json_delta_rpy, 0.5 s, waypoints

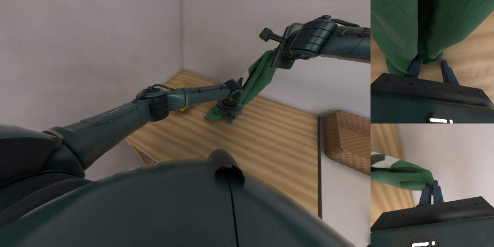R 658 -192 1072, 88 -7 -47, 47 -4 88, 7. L 563 -92 778, 20 -16 -97, -61 -79 0, 46. Base. Head 14 53. Camera 101 18 1276, 59 15 -79, 25 -97 0

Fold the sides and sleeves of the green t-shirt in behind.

{"right": {"position": {"x": 0.5, "y": -0.3, "z": -0.5}}, "left": {"position": {"x": 0.3, "y": -0.4, "z": -3.2}, "rotation": {"roll": -0.5, "pitch": 0.3, "yaw": 0.1}, "grip": 0.38}, "base": {"forward": 0.1, "left": 0.1, "turn_left": 0.0}}
